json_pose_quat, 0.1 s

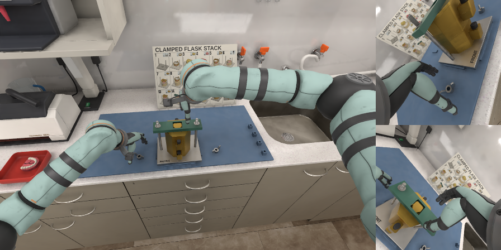R 536 -102 204, 0 0 -100, 100 0 0, 55, tips 13 5 104, 18 73 105, 4 73 105. L 533 79 52, 0 -1 -100, -84 55 -1, 81, tips 13 11 103, 18 -89 104, 3 -89 105. Camera 98 -15 582, 70 -15 -69, -20 -98 1
{"right": {"position": [0.536, -0.102, 0.204], "rotation": [0.001, -0.706, -0.709, -0.001], "gripper": 0.055, "thumb": [0.013, 0.005, 0.104], "index": [0.018, 0.073, 0.105], "middle": [0.004, 0.073, 0.105]}, "left": {"position": [0.533, 0.079, 0.052], "rotation": [0.000, -0.476, 0.880, -0.003], "gripper": 0.081, "thumb": [0.013, 0.011, 0.103], "index": [0.018, -0.089, 0.104], "middle": [0.003, -0.089, 0.105]}}

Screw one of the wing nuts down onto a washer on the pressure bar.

{"right": {"position": [0.524, -0.148, 0.205], "rotation": [0.000, -0.651, -0.759, 0.001], "index": [0.018, 0.074, 0.105], "middle": [0.003, 0.074, 0.105]}, "left": {"position": [0.533, 0.078, 0.052], "rotation": [0.001, -0.476, 0.879, -0.002]}}
